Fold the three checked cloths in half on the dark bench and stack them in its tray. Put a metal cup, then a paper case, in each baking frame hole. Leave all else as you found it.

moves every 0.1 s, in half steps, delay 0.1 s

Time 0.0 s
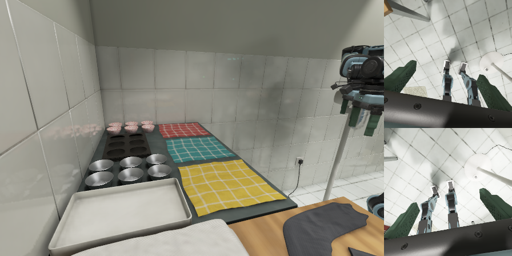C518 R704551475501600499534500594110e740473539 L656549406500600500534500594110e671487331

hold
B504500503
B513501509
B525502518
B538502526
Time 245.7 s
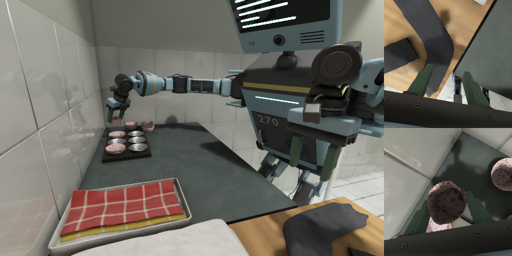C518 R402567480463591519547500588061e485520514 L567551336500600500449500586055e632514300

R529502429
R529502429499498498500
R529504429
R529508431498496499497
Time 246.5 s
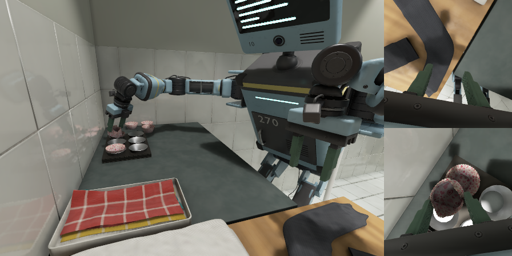C518 R414570453465592518544499590057e482521503 L567551336500600500449500586055e632515300

hold
R499500502498498499497
hold
R500502500500500500500
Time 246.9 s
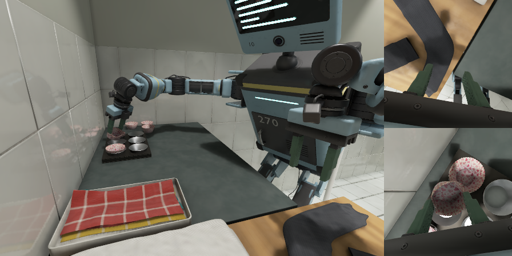C518 R414570451465592517543500590054e482521502 L567551336500600500449500586055e632515300

hold
R500500500
hold
R500500500500500500503
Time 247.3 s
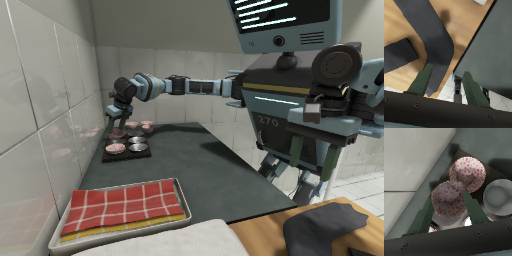C518 R415570451465592517543500590054e482521501 L567551336500600500449500586055e632515300

hold
hold
hold
hold
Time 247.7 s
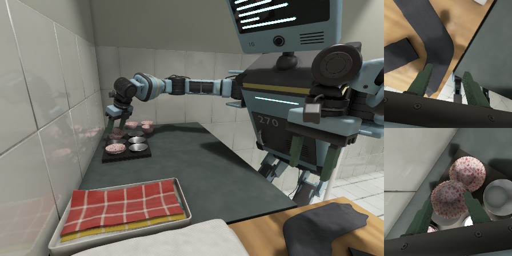C518 R414570451465592517543500590057e482521501 L567551336500600500449500586055e632515300

R500500500500500500538
hold
hold
hold
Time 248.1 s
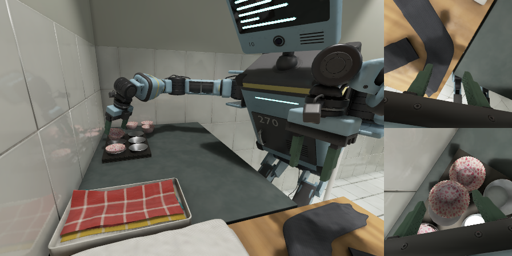C518 R415570451465592517543500590092e482521501 L567551336500600500449500586055e632515300

hold
hold
hold
hold
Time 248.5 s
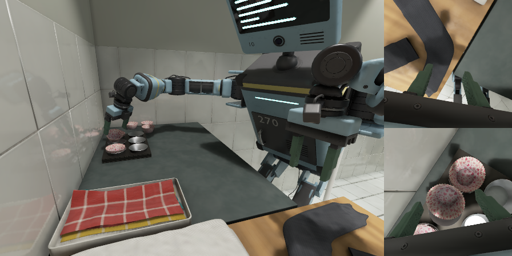C518 R415570451465592517543500590095e482521501 L567551336500600500449500586055e632515300

hold
hold
hold
hold
